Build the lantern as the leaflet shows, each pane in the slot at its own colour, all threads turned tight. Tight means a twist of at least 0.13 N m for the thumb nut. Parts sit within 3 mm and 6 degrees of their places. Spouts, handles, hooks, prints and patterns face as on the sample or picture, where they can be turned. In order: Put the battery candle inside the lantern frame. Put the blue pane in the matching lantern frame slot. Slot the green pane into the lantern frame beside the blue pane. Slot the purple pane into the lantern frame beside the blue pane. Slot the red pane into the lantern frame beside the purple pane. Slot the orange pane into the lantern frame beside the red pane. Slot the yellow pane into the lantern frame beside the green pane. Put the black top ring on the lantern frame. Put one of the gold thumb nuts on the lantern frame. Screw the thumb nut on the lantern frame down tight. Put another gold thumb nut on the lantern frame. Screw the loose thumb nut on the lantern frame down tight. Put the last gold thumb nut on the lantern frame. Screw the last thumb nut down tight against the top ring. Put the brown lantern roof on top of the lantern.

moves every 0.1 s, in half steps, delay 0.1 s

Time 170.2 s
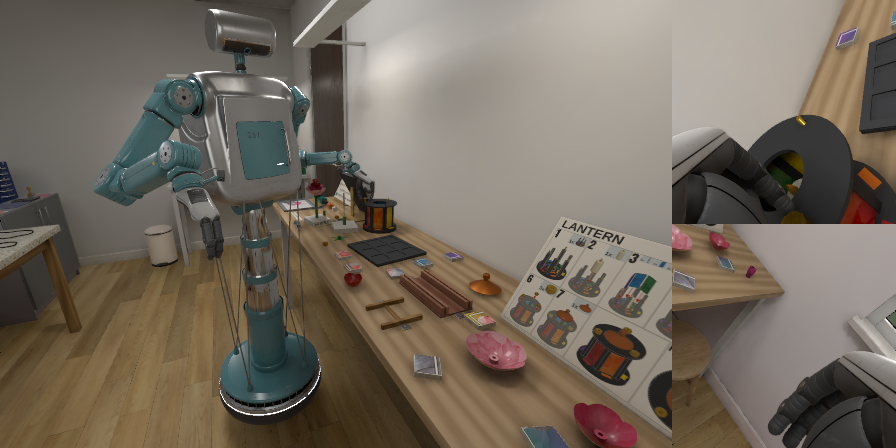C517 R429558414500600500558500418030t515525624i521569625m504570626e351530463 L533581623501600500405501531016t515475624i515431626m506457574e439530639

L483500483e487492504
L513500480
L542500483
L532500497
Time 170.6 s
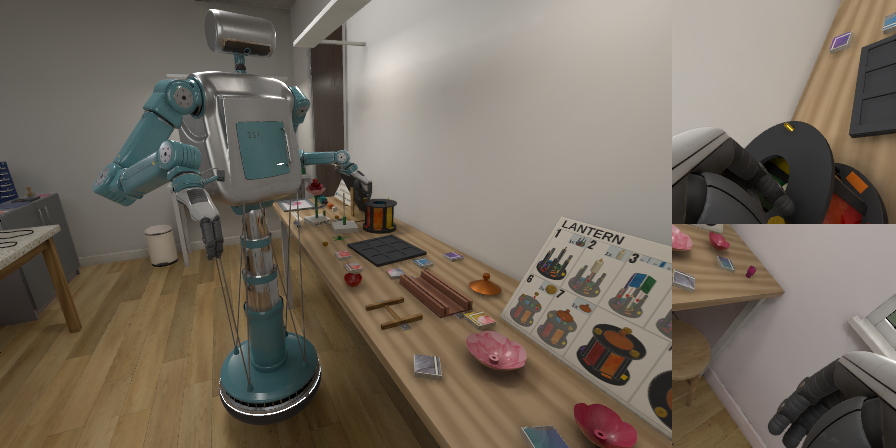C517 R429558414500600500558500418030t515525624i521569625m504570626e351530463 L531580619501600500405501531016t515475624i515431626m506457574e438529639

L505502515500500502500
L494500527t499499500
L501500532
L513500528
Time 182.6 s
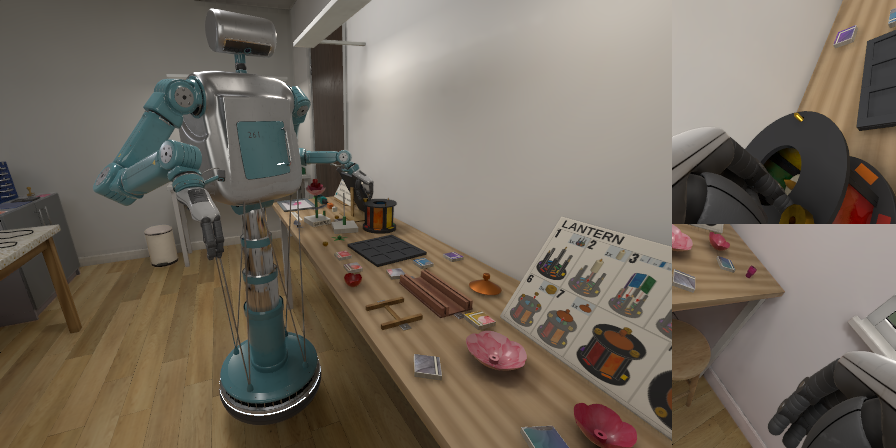C517 R429558414500600500558500418030t515525624i521569625m504570626e351529463 L532581623500600500405500531016t515474624i515430626m506457574e438527641

L513500482
L542500483
L534500496i500500501
L507500515
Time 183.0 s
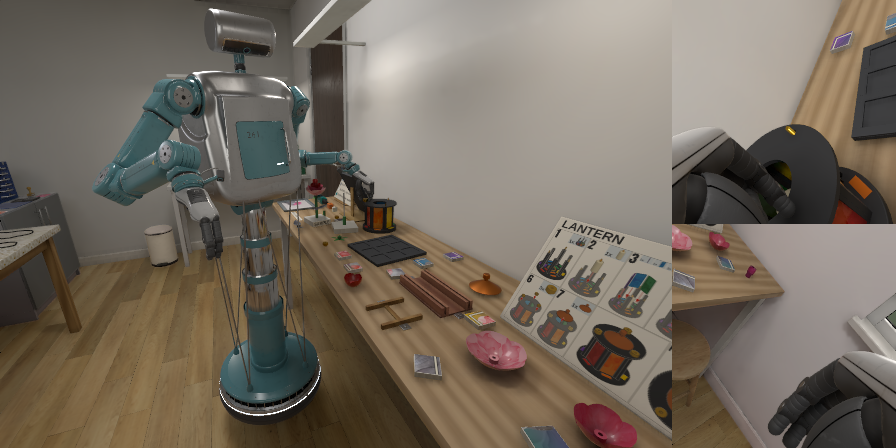C517 R429558414500600500558500418030t515525624i521569625m504570626e351529463 L534581618500600500405500531015t515475624i515433625m506457574e441529640

L494498527i500499500
L501500532
L515500528t497498500
L516500524t497497500
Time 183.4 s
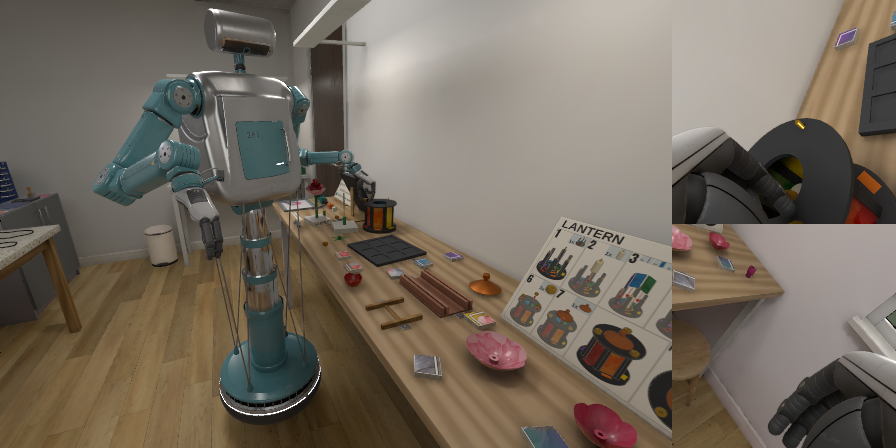C517 R429558414500600500558500418030t515525624i521569625m504570626e351529463 L534581622500600500405500531017t517476625i515432625m506457574e442528642

L487500520e484494503
L458500517t499496499
L466500502t500499500
L495500485t501501500
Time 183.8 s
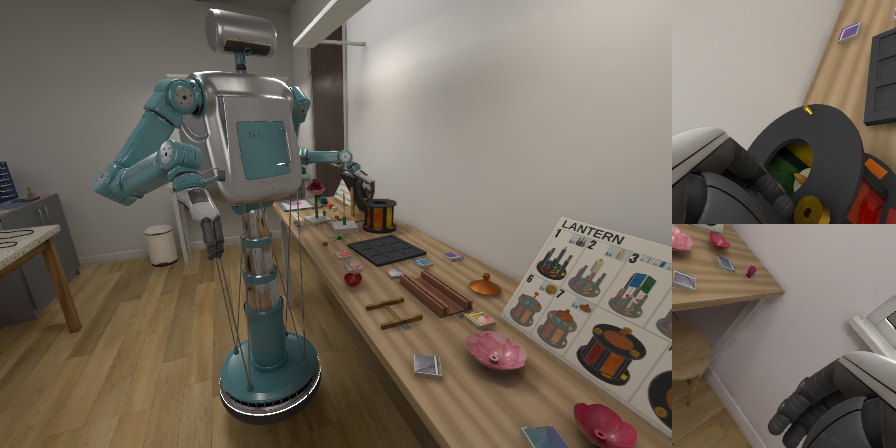C517 R429558414500600500558500418030t515525624i521569625m504570626e351530463 L532581627500600500405500531015t514474624i515432625m506457574e439526643

L506502473
L499500470i500502500
L485500472
L484500476i500503500
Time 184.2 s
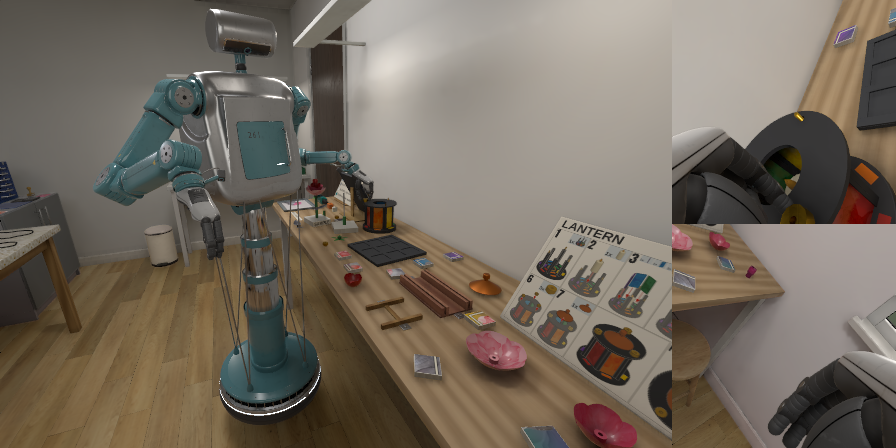C517 R429558414500600500558500418030t515525624i521569625m504570626e351529463 L532581624500600500405500531016t515474624i515430625m506457574e438528641

L513500482i500503500
L542500483i500503500
L534500496i500501500
L507500515i500499500
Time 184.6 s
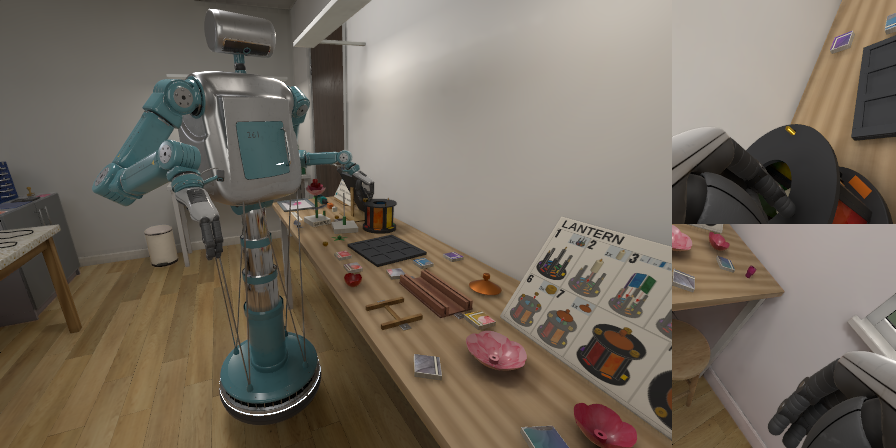C517 R429558414500600500558500418030t515525624i521569625m504570626e351529463 L534581618500600500405500531015t515475624i515433626m506457574e441530639

L494500527
L501500532
L515500528t497498500
L520500521
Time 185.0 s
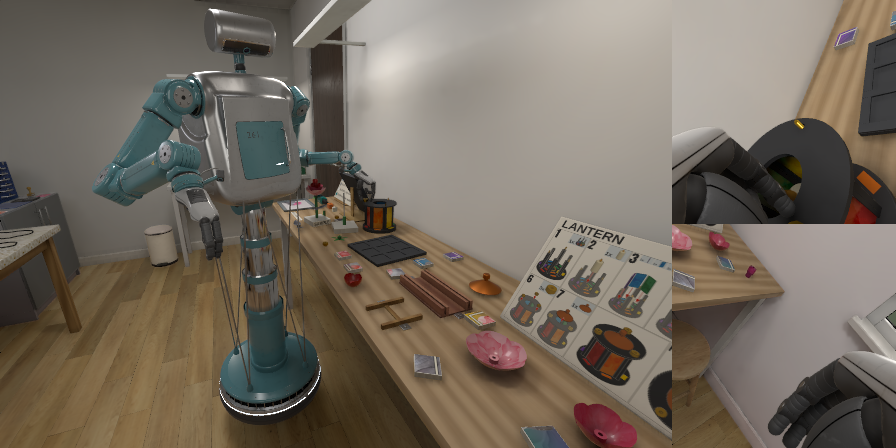C517 R429558414500600500558500418030t515525624i521569625m504570626e351529463 L534581622500600500405500531017t517476625i515432626m506457574e441528641

L501500506t497496499
L479500495
L479500493t500497499
Lt501500500
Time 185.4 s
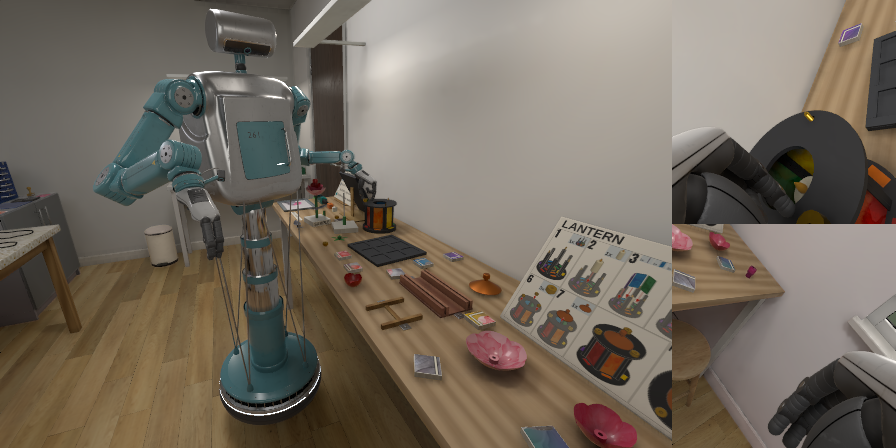C517 R429558414500600500558500418030t515525624i521569625m504570626e351529463 L536581625500600500405500531016t513475624i515432626m506457574e441528642

hold
hold
L498500500t501501500
L498500498
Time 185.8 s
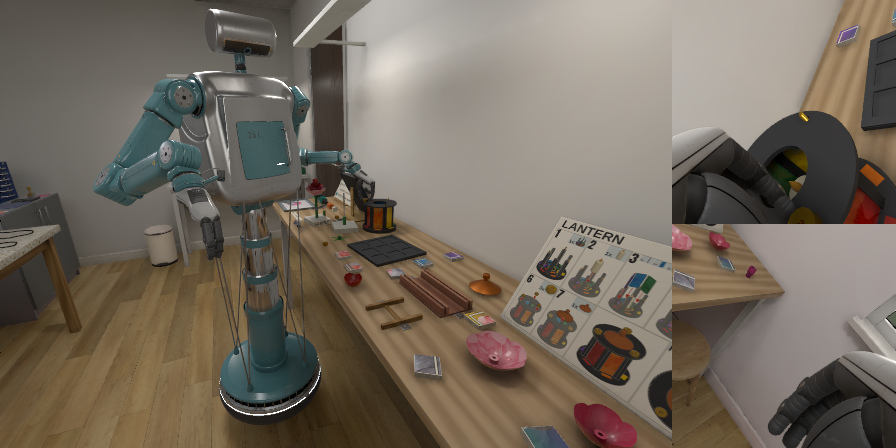C517 R429558414500600500558500418030t515525624i521569625m504570626e351529463 L534581624500600500405500531015t514474624i515432626m506457574e440527642

L497500496500494500500
L499500492500488500500
L499500492500488500500
L497500492500488500500
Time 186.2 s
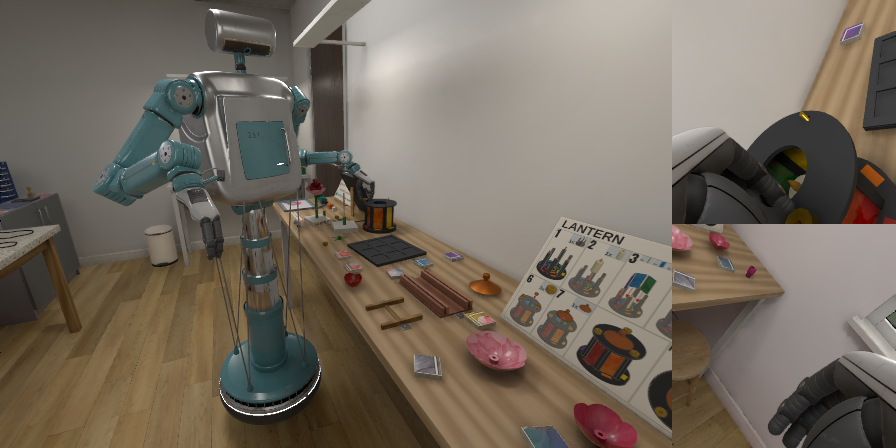C517 R429558414500600500558500418030t515525624i521569625m504570626e351529463 L533581624500600500404500528015t515474624i515432626m506457574e440529640

hold
hold
hold
hold
hold
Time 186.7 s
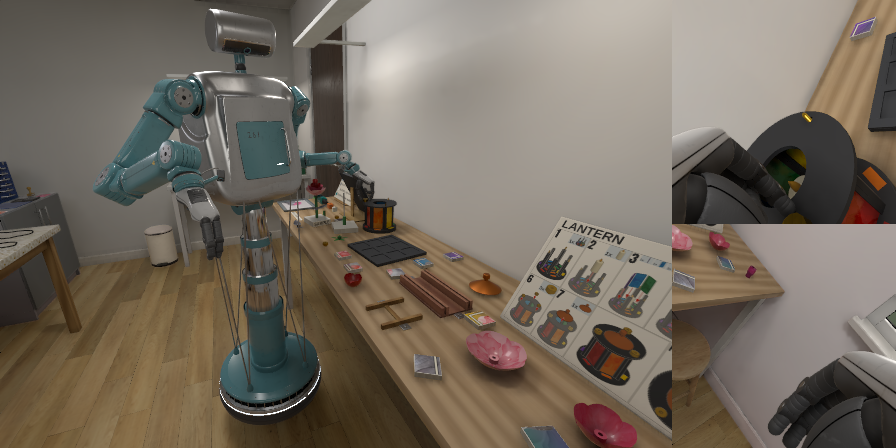C517 R429558414500600500558500418030t515525624i521569625m504570626e351529463 L533581622500600500402500522015t515475624i515432626m506457574e439530638

L498502502
hold
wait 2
Lt500496500i500506500
hold
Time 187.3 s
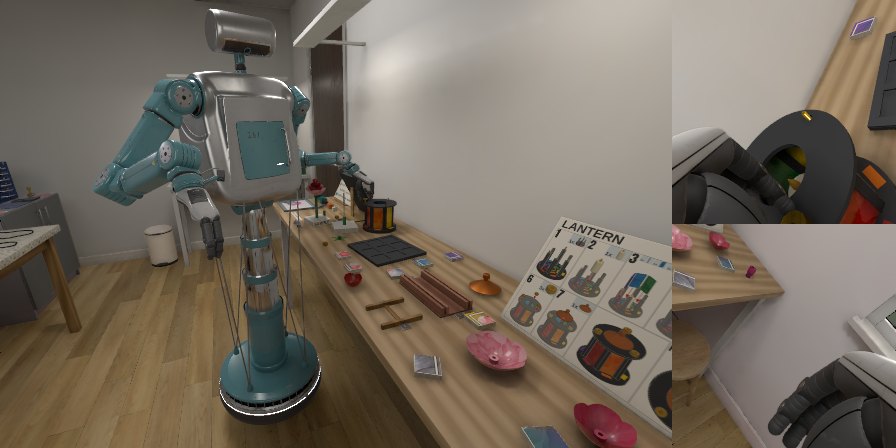C517 R429558414500600500558500418030t515525624i521569625m504570626e351529463 L533581623500600500402500522015t515474624i515432626m506457574e438530638

Lt500496500i500506499
Lt500496500i500501499
L500500500t500501500i500503499
Lt501492498i502512497m500500499
Lt501483494i503521493m500500497
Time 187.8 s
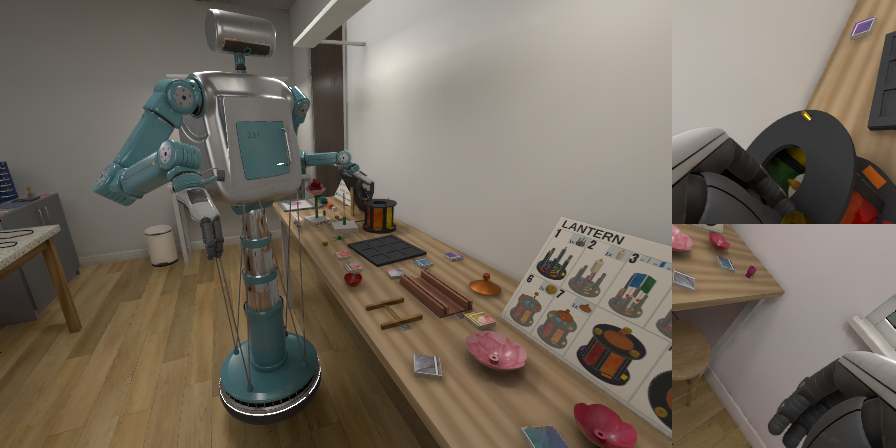C517 R429558414500600500558500418030t515525624i521569625m504570626e351529463 L533581623500600500402500522010t515471624i515435625m506457574e438530638

Lt502477491i504526490
Lt502477492m500500497
Lm500500497
Lm500500497
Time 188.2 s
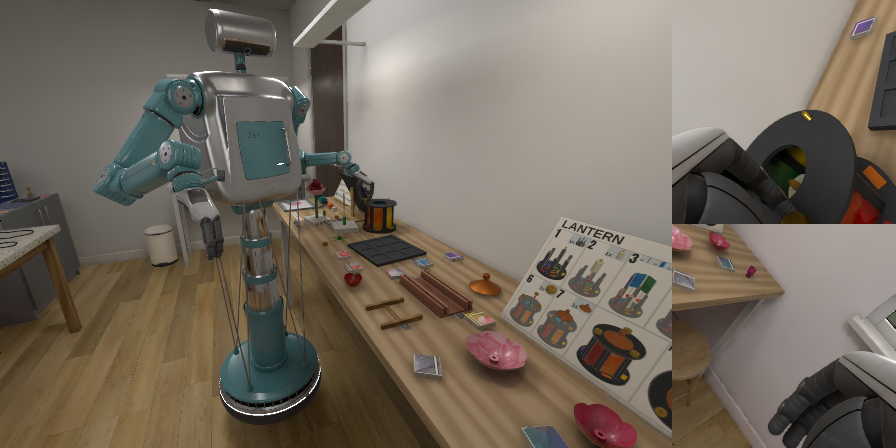C517 R429558414500600500558500418030t515525624i521569625m504570626e351529463 L533581623500600500402500522007t515469624i515438625m506457571e438530638

Lm500500497
hold
L498500500500506500500m500500497
L498500500500542500500e518466548
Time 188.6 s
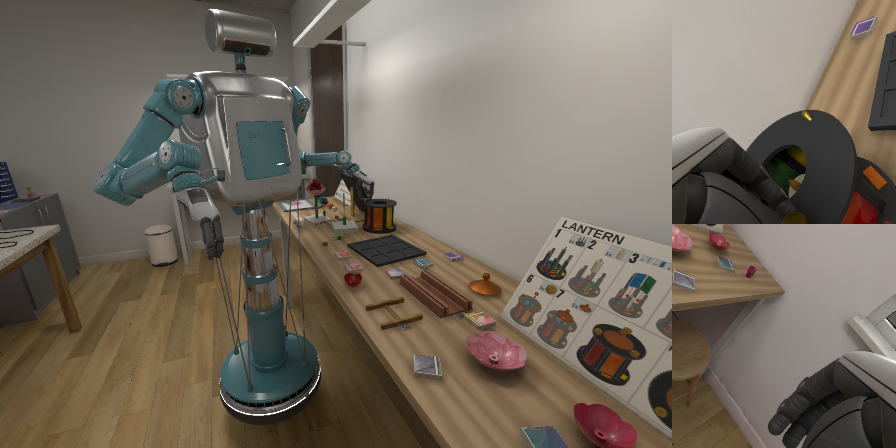C517 R429558414500600500558500418030t515525624i521569625m504570626e351529463 L533581623500600500402500522008t515469624i516438625m506456568e438530638

L498500500500576500500m500500497
L500500500500578500500
L500498500500564500500
L498498500500556500500m500499498
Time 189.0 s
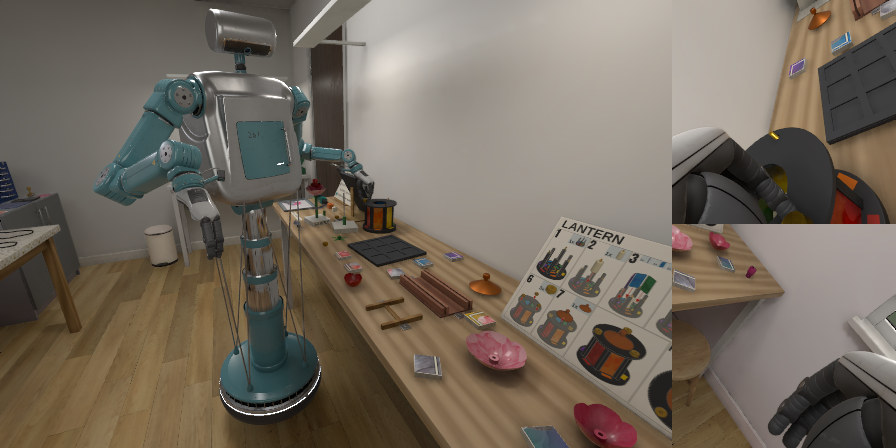C517 R429558414500600500558500418030t515525624i521569625m504570626e351529463 L533581623500600500422500563008t515469624i515438625m506456564e446520650

L498500500500554500500
L498500500498552500500
L498498500498550502500
L498498500500538502500
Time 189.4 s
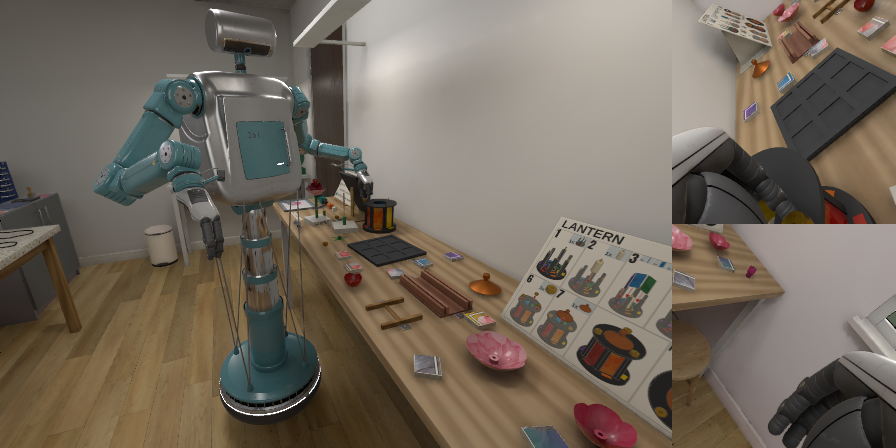C517 R429558414500600500558500418030t515525624i521569625m504570626e351529463 L533581623501600500451501587008t517469624i515437625m506455563e455515656

L498500498500526500500
L498500498500520500500
L498500500500518500500
L498500500500518500500
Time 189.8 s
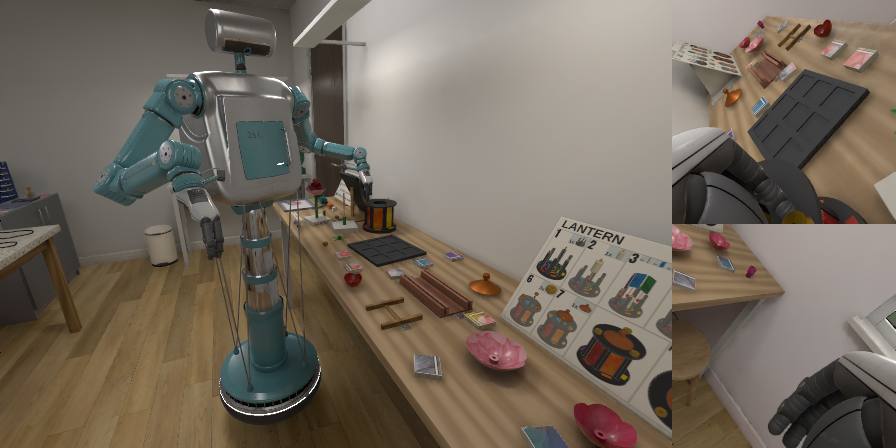C517 R429558414500600500558500418030t515525624i521569625m504570626e351529463 L533581623500600500469501595008t517469624i515437625m506455563e461514656

L498498500502520500500
L498498500502532502500
L498500500500544502500
L498500500500552500500
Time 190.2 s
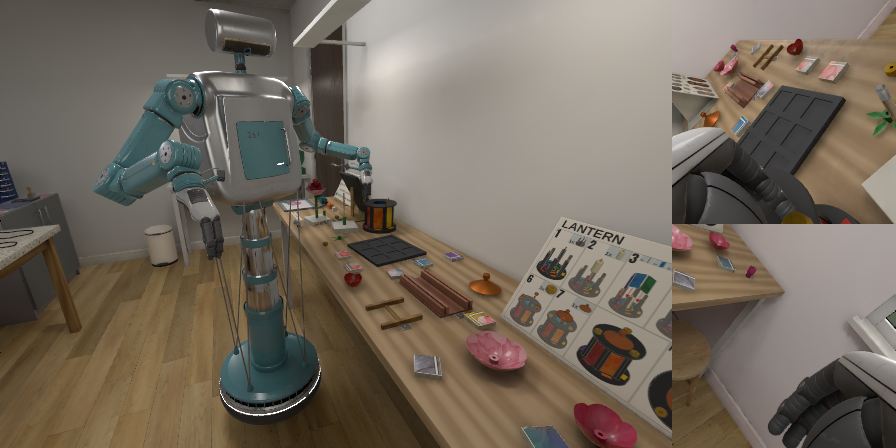C517 R429558414500600500558500418030t515525624i521569625m504570626e351529463 L533581623500600500488500599008t516469624i515437625m506455563e465513657

L498500500500552500500
L498498500500552500500
L498498500500550502500
L498500500500540502500
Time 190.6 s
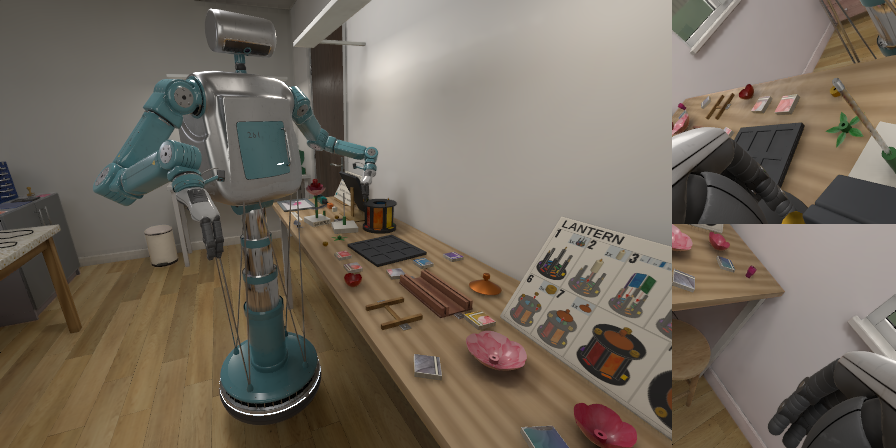C517 R429558414500600500558500418030t515525624i521569625m504570626e351529463 L533581623500600500525500597008t517469624i515437625m506455563e475511656

L498498500500526500500t499478491
L498498500502518500500
L498500500502518500500
L500498500500518500500
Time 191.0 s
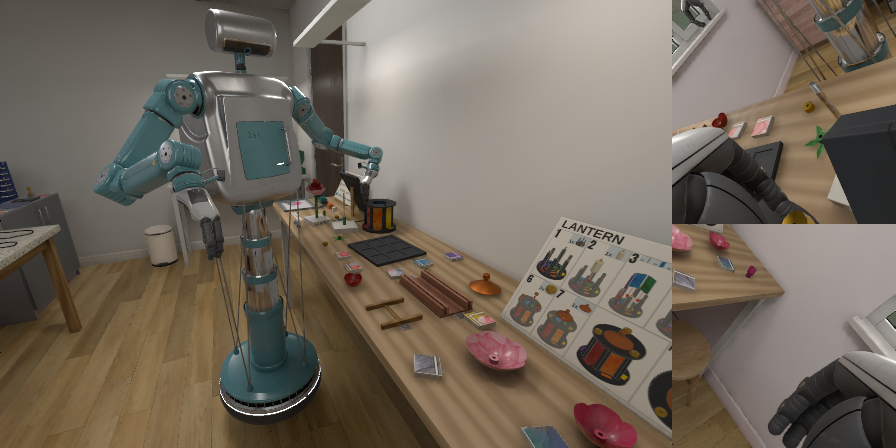C517 R429558414500600500558500418030t515525624i521569625m504570626e351529463 L533581623500600500543500590008t518469624i515437625m506455563e481510655

L500498500500518500500
L500498500500518500500t497478492
L500498500500518500500
L500498500500518500500
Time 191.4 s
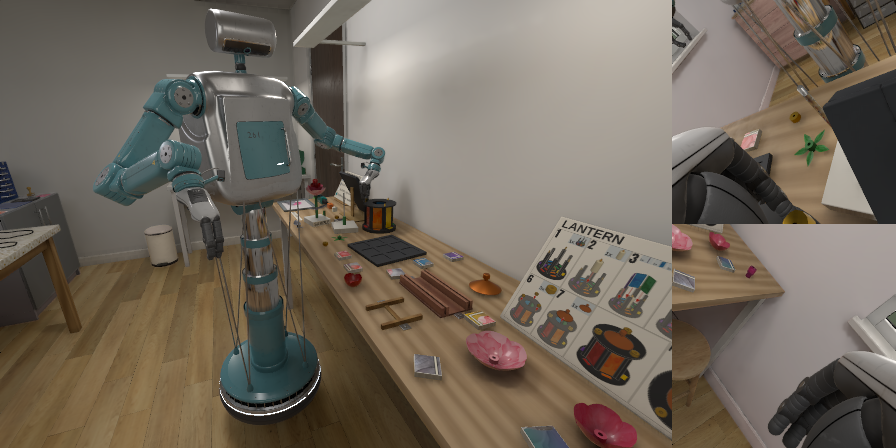C517 R429558414500600500558500418030t515525624i521569625m504570626e351529463 L533581623500600500554500584008t519470624i515437625m506455563e485509654

L500500500500498500500
Lt495478492
hold
hold
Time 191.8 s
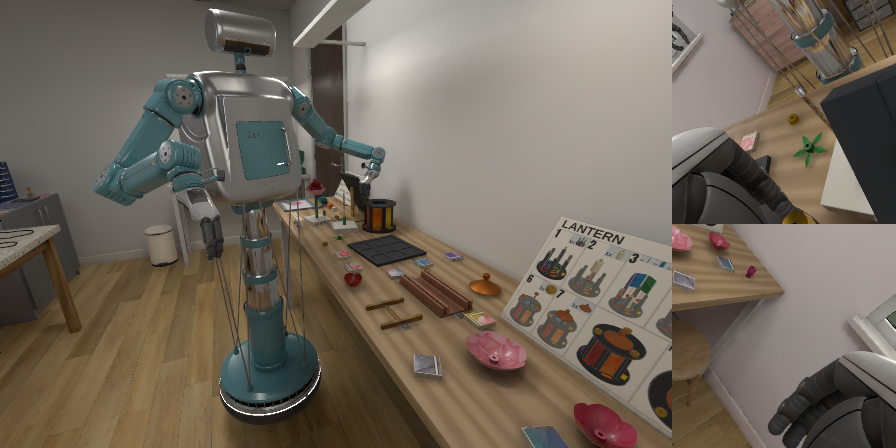C517 R429558414500600500558500418030t515525624i521569625m504570626e351529463 L533581623500600500554500584008t518470624i515438625m506455563e485509654

hold
Lt496483494i503519493
Lt498494498i501507498
Lt500501500i500499500
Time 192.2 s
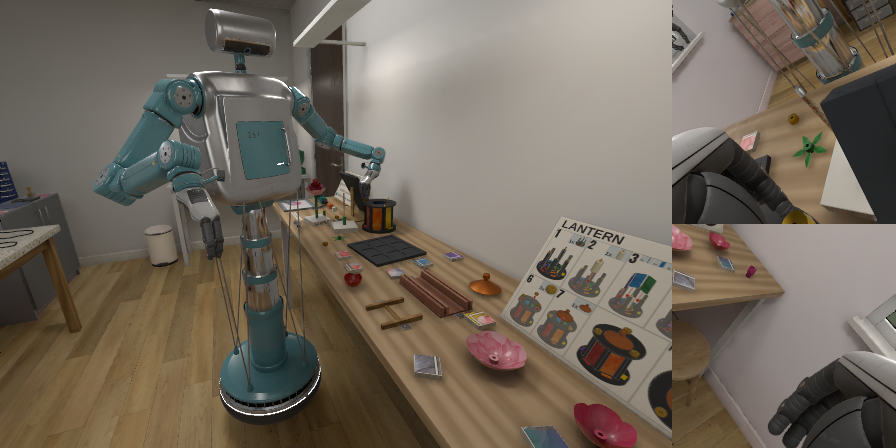C517 R429558414500600500558500418030t515525624i521569625m504570626e351529463 L533581623500600500554500584009t518470624i515437625m506455563e485509654

Lt500501500i500499500
L500498500t500501500i500498500
L500494500t499502500i500498500
L500474498t499505500i500494500m500500502
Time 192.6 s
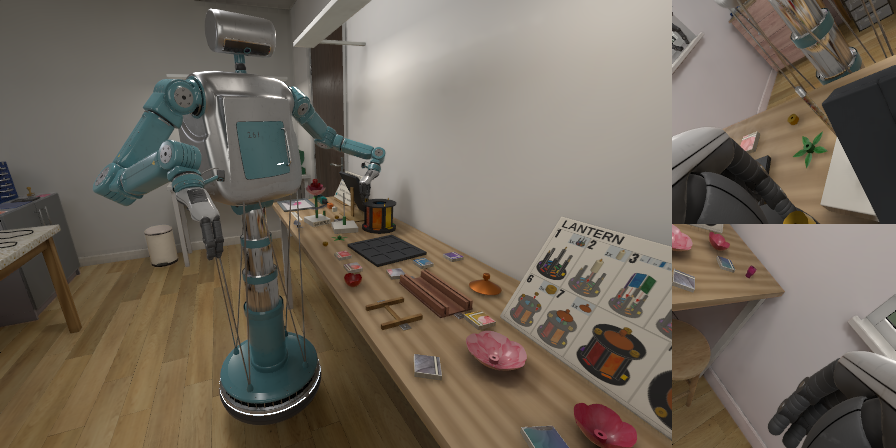C517 R429558414500600500558500418030t515525624i521569625m504570626e351529463 L533581623500600500554500584012t519472624i515435626m506455563e485509654

L495456493t498508500i500492500
L475450474t498506500m500502507
L455458449m500502508
L440490429t498501501m500501507
